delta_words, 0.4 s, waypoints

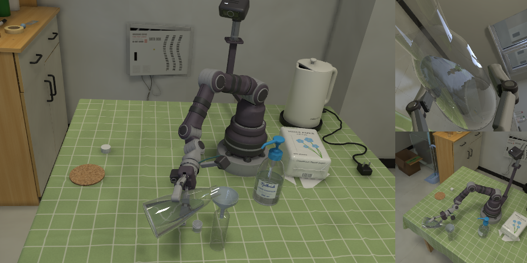R 7 520 569, -14 15 -98, -23 -97 -12, 62. Camera 680, 4 50 86, 100 -9 0

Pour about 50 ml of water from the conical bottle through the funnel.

R up 2 away 1 tipnear 1 tipleft 2 close 9
